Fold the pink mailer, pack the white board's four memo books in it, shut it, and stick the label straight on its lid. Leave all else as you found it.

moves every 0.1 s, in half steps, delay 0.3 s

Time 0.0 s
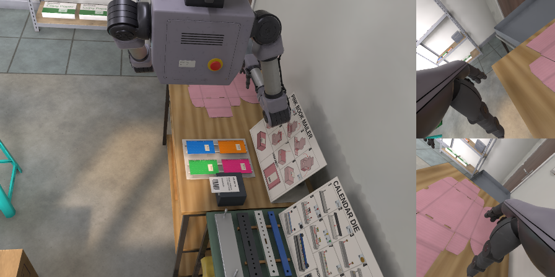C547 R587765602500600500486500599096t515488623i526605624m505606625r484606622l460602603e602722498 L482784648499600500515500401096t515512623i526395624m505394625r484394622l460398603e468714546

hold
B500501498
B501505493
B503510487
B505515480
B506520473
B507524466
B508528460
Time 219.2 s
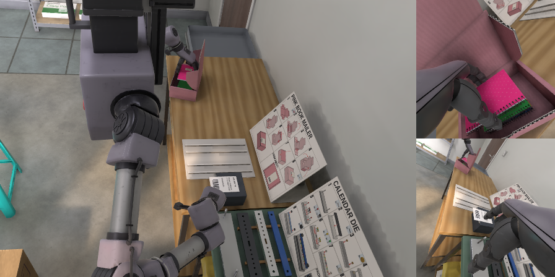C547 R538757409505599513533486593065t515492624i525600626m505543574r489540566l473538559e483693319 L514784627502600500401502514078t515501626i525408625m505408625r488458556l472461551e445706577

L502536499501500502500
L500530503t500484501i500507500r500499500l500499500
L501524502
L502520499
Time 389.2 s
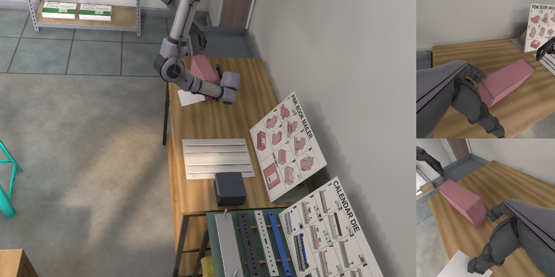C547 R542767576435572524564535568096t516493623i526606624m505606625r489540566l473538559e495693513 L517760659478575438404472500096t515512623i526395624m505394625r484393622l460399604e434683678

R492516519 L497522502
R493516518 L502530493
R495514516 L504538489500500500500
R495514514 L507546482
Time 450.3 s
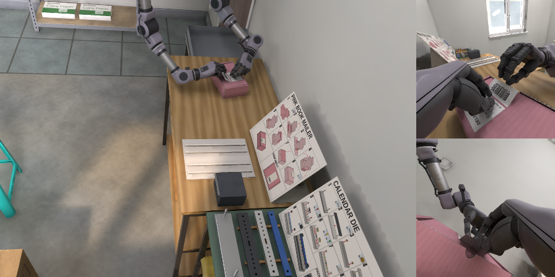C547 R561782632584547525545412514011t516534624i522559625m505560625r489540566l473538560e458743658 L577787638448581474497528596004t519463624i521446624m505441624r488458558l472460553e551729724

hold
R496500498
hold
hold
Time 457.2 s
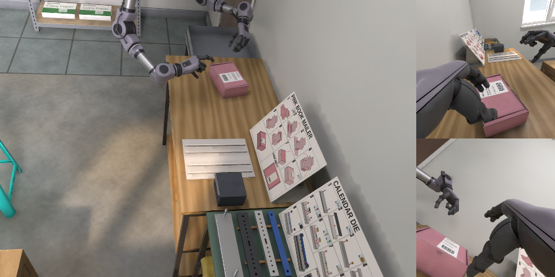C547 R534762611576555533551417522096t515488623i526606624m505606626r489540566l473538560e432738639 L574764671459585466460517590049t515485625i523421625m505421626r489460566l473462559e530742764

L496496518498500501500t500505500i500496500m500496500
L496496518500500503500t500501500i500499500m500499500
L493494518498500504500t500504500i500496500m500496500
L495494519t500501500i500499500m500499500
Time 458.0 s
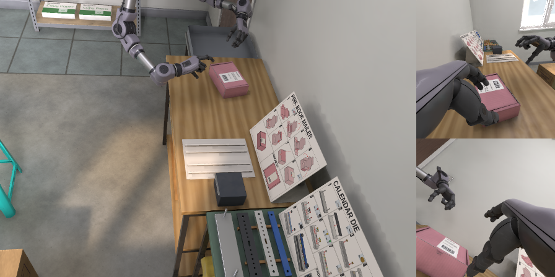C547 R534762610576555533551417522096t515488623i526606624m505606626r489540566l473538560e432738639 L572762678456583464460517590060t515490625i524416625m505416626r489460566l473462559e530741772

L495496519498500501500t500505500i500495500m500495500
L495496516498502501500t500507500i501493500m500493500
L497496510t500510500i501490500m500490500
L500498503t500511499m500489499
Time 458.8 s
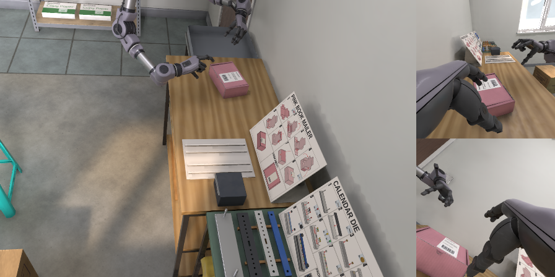C547 R534762610576555533551417522096t515488623i526606624m505606626r489540566l473538560e432738639 L570760684454581464460518590095t515508624i525399625m505398625r489460566l473462559e530739779

Lt500501500
hold
hold
hold
hold
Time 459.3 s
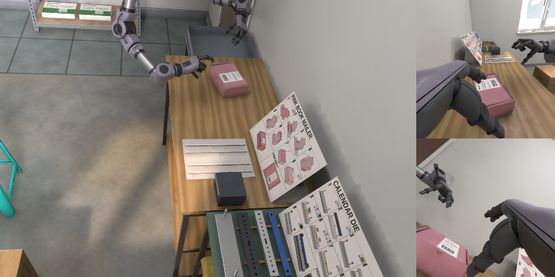C547 R534762610576555533551417522096t515488623i526606624m505606626r489540566l473538560e432738639 L570760684453581464460518590096t515513623i526395625m505393626r489460566l473462559e530739779

hold
hold
hold
hold
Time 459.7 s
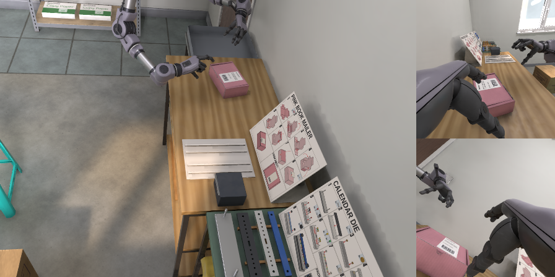C547 R534762610576555533551417522096t515488623i526606624m505606626r489540566l473538560e432738639 L570760684453581464460518590096t515513623i526395625m505393626r489460566l473462559e530739779

hold
hold
hold
hold
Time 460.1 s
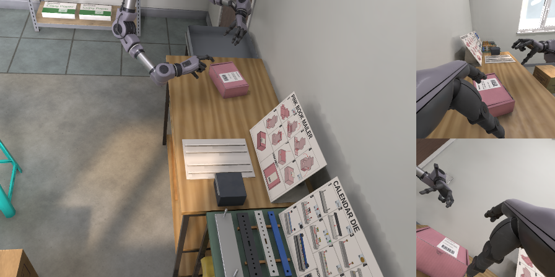C547 R534762610576555533551417522096t515488623i526606624m505606626r489540566l473538560e432738639 L570760684453581464460518590096t515513623i526395625m505393626r489460566l473462559e530739779

done
